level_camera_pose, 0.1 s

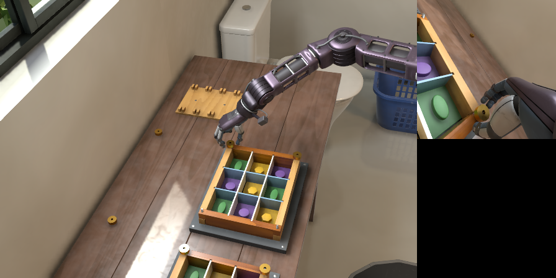R -3 999 1084, -1 100 0, -100 -1 -6, 32, tips 12 17 104, 20 62 105, 5 62 106, -8 34 55, -18 34 49. Base. Camera 1076, -5 67 74, 100 7 0
R499750521499600500400499494032t500500500i500500500m500500500r500500500l500500500 B500500500

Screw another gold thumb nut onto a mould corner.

R499750521500600500401500485032l501499502
